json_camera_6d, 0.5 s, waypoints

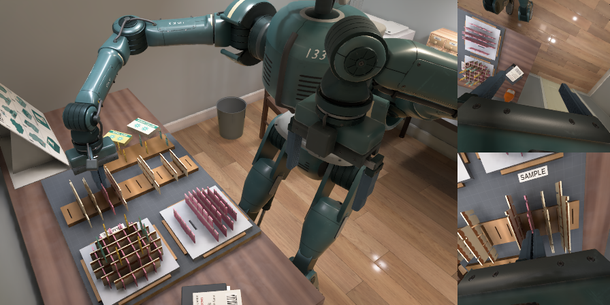R -336 80 973, 0 77 64, -83 36 -43, 2. L 144 41 559, 0 77 64, 69 47 -56, 110. Base. Camera 771, 0 -77 -64
{"right": {"position": [-0.336, 0.080, 0.973], "rotation": [0.564, 0.528, -0.635, -0.826, 0.359, -0.435], "gripper": 0.002}, "left": {"position": [0.144, 0.041, 0.559], "rotation": [0.725, -0.438, 0.531, 0.688, 0.466, -0.556], "gripper": 0.110}, "base": [0.000, 0.000, 0.000]}

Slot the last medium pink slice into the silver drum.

{"right": {"position": [-0.326, 0.035, 0.932], "rotation": [0.564, 0.528, -0.635, -0.826, 0.359, -0.435], "gripper": 0.000}, "left": {"position": [0.144, 0.041, 0.559], "rotation": [0.725, -0.437, 0.531, 0.688, 0.466, -0.556], "gripper": 0.110}, "base": [0.000, 0.000, 0.000]}
